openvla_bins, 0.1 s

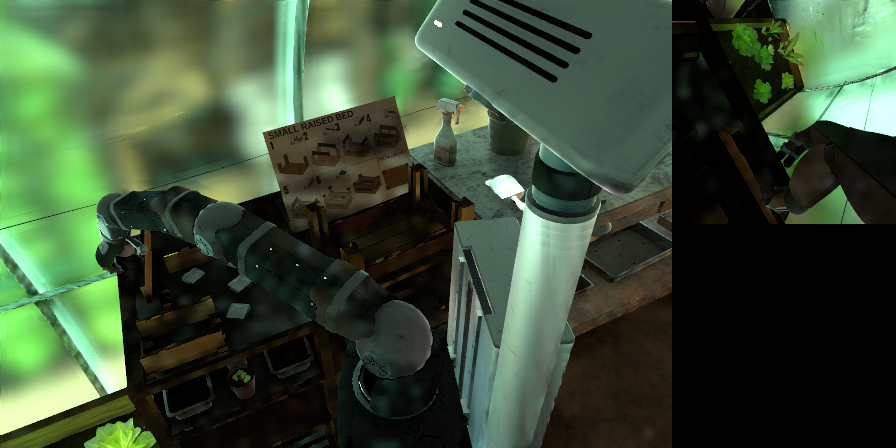R -524 93 1266, 20 25 95, -86 52 4, 40, tips 15 19 124, 24 74 126, 7 74 125. Base. Camera 908, -10 -78 -62

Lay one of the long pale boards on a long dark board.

130 124 127 128 129 132 97 129 131 128 128 126 128 128 127 128 128 128 128
